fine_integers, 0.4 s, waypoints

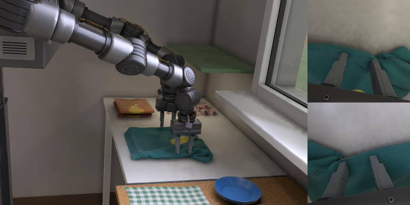R 630 -66 774, 2 0 -100, -99 -10 -2, 39. L 605 179 775, 2 0 -100, 100 10 2, 39. Base. Camera 316 -1285 1386, 14 94 -32, 99 -12 8
63026,-6612,77432,-23166,20952,-243,3878,60485,17933,77532,21001,23163,195,3940,0,0,0

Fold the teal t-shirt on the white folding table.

62858,-6537,76068,-23231,20999,-127,3878,60548,17824,75474,21050,23226,36,3939,1,0,0
